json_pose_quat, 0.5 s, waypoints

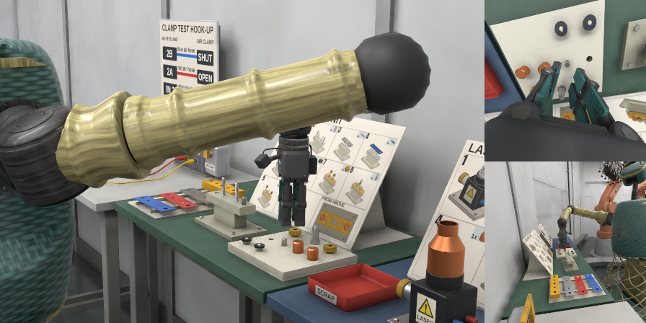R 636 -194 87, -1 1 -100, 60 80 0, 26. Camera -411 -1201 520, 65 73 -21, 74 -67 0
{"arm": {"position": [0.636, -0.194, 0.087], "rotation": [0.004, -0.316, -0.949, -0.002], "gripper": 0.026}}

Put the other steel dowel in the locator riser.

{"arm": {"position": [0.628, -0.196, 0.088], "rotation": [0.004, -0.595, -0.804, 0.001]}}
